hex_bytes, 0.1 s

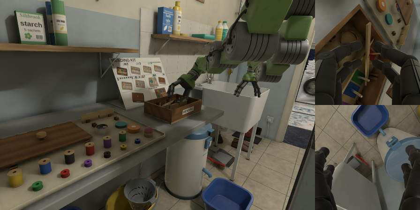R 616 269 1159, 0 100 0, -100 0 -8, 126, tips 18 -74 147, 18 74 147, -18 74 147, -18 -74 147. L 90 234 854, -61 63 -48, -75 -65 10, 19, tips 18 17 147, 18 -18 147, -18 -18 147, -18 18 146. Base. Camera 331, 1 31 95, 100 -5 0

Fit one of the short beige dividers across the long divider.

800800800800800800000800800800800800800800800800800800800800800800800800800D7B800800800800800800800800800800800800800800800
